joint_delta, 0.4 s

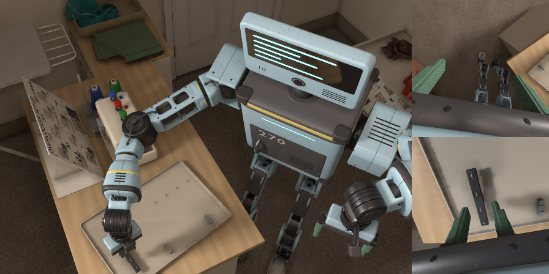R joints 88 38 -80 66 76 -81 139, 589 -323 78, 1 0 -100, -93 37 -1, 35. L joints -6 136 42 115 -49 79 -128, 389 255 406, 1 -1 -100, 7 -100 1, 110. Torso joints 470. Base. Camera 961 176 1430, -54 -30 -79, -50 87 1

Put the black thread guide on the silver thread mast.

R498491500488498504497500 L501500500500501501500500 B500500500
